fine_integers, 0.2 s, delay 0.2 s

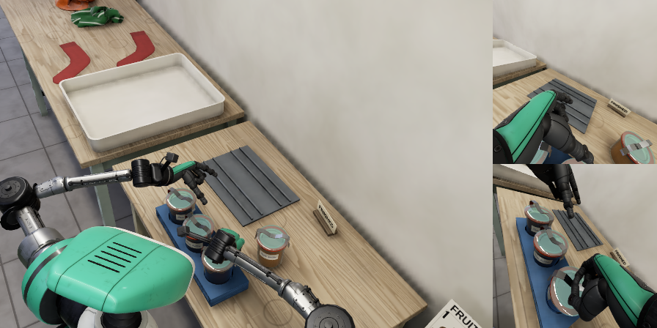R 439 84 118, -6 13 -99, 91 41 0, 0, tips 17 39 105, 20 50 106, 6 44 68, -10 41 61, -21 40 55. L 553 241 199, 39 -67 -64, -86 -51 0, 71, tips 15 12 123, 15 -105 123, 6 -44 74, -9 -40 66, -21 -39 60. Base. Camera -116 -463 1186, 56 48 -68, 68 -73 5
43855,8434,11838,-16451,-25299,-1141,0,1726,3900,10461,1954,5046,10610,628,4408,6827,-1028,4107,6072,-2143,4047,5508,55298,24112,19855,21826,-12401,10266,7136,1513,1195,12310,1534,-10529,12338,633,-4353,7414,-947,-4018,6620,-2128,-3931,5956,0,0,0

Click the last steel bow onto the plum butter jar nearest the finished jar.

43759,8381,10477,-16442,-25296,-910,37,1941,5512,9732,2169,3748,9873,627,4409,6578,-1028,4207,5822,-2143,4047,5308,55417,24138,19767,21825,-12390,10251,7126,1505,1199,12332,1529,-10532,12336,635,-4339,7387,-948,-4018,6624,-2106,-3895,5941,5,18,2
